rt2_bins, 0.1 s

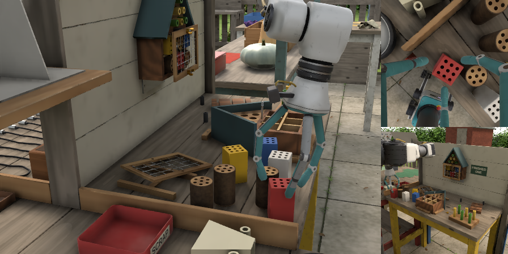R 494 102 932, 20 3 -98, -11 -99 -5, 70, tips 0 -41 199, 36 21 200, -36 21 200. Base. Camera 738 821 1310, -9 -94 -34, -99 10 -2

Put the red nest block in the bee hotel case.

0 129 128 131 126 138 128 153 128 128 128 128 128 128 128 128 128 128 128 128
